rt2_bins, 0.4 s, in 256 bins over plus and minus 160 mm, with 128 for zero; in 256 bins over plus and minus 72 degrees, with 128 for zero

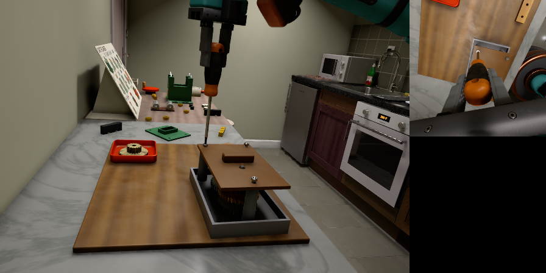R 775 -96 294, 1 -1 -100, -76 -65 0, 33. Camera 775 509 334, 0 -95 -32, -100 -4 9

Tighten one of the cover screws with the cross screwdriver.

0 128 128 125 128 128 64 201
